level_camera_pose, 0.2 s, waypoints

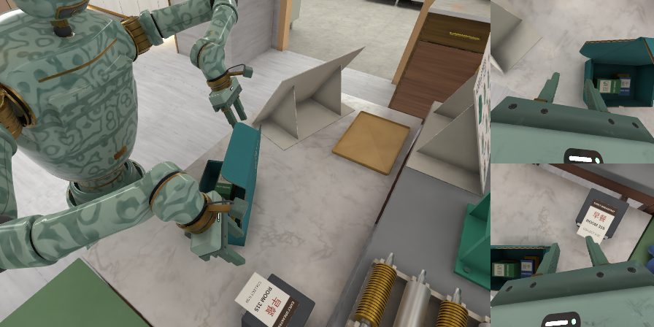R -15 521 282, 50 87 3, 5 0 -100, 50. L -17 518 692, 39 91 -15, -32 -2 -95, 48. Base. Camera 702, 0 71 70, 100 0 0
R496630321550587503505500400050 L496629423539591485468498405048 B500500500

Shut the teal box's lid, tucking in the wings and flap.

R496630320550587502505500400050 L507630428545588483465500406056
